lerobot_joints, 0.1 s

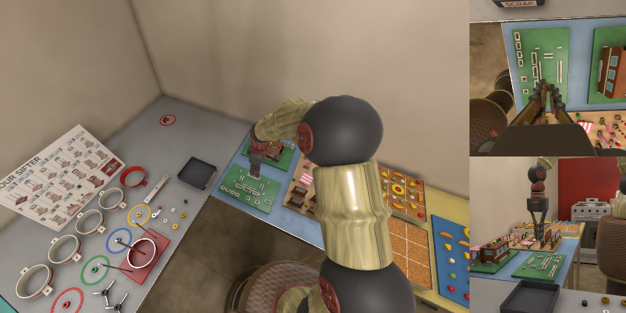R joints -22 17 28 96 0 38 -53, 540 210 148, 0 -1 -100, 97 -25 0, 5. Torso joints 273. Base. Camera 50 209 935, 57 12 -81, 21 -98 0
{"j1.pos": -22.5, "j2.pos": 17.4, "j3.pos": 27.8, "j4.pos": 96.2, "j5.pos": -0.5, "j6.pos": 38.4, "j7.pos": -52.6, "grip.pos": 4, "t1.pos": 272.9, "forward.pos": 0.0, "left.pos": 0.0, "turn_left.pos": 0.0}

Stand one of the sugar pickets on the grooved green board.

{"j1.pos": -28.0, "j2.pos": 18.6, "j3.pos": 28.0, "j4.pos": 95.1, "j5.pos": 0.3, "j6.pos": 38.0, "j7.pos": -47.7, "grip.pos": 2, "t1.pos": 272.9, "forward.pos": 0.1, "left.pos": 0.0, "turn_left.pos": 0.0}
